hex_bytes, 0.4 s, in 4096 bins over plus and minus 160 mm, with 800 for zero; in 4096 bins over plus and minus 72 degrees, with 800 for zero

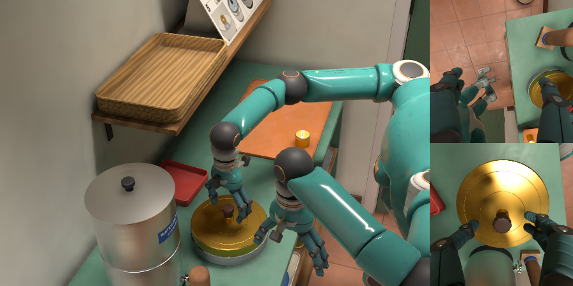R -20 979 998, -1 100 0, 75 1 -66, 78, tips 0 -48 146, 12 47 146, -12 47 146. L 109 860 737, 0 100 0, -84 0 55, 126, tips 0 75 145, 12 -74 147, -12 -74 147. Camera 1087, -3 61 79, 100 6 0

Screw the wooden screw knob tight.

7FE8037E28008008005E6800800800800800800800800800800800800800800800000800800800800800800800800800
